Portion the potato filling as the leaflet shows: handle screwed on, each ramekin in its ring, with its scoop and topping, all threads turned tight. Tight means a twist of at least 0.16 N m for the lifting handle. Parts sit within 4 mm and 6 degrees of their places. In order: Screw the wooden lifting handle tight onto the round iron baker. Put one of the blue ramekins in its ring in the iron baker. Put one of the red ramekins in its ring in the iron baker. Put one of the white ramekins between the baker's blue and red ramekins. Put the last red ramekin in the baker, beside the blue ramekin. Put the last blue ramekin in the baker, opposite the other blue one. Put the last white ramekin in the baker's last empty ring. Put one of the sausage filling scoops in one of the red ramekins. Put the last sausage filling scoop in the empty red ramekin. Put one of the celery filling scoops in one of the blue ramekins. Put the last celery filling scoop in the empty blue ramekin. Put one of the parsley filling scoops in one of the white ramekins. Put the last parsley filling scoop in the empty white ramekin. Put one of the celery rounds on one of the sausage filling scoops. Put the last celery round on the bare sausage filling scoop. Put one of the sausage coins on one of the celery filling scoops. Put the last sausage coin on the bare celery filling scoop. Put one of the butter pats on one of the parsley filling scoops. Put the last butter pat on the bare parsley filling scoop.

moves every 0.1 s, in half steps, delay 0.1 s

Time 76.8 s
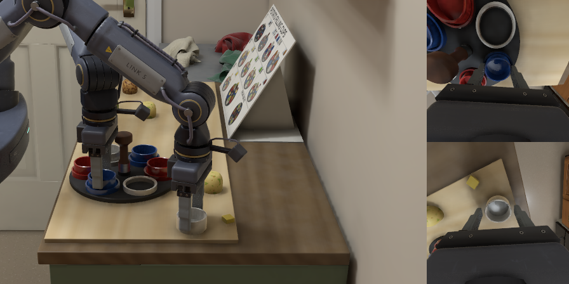C523 R495662536500600500473500404072e431559549 L448659570500600500488500401057e416560630

L499498502
hold
hold
L499486502
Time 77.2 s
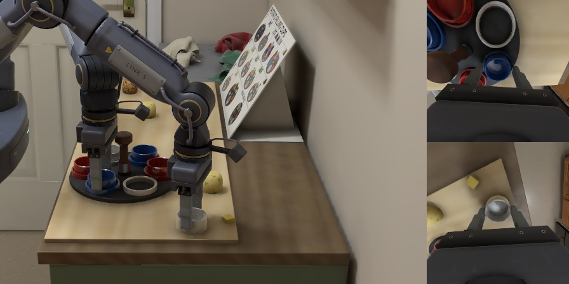C523 R495662536500600500473500404057e431559549 L448659570500600500488500401067e416560630

L498466503
L493444510
L484428521500498500500
L486422537500496500500
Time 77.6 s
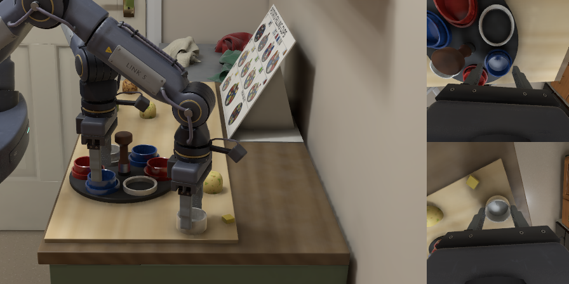C523 R495662536500600500473500404057e431559549 L447653571500600500488500401067e414557632

L496418558500494500500
R496488505 L514430574500494500500
R491470511 L531444584500494500500
R479456527500494500500 L546462588500494500500e510480566
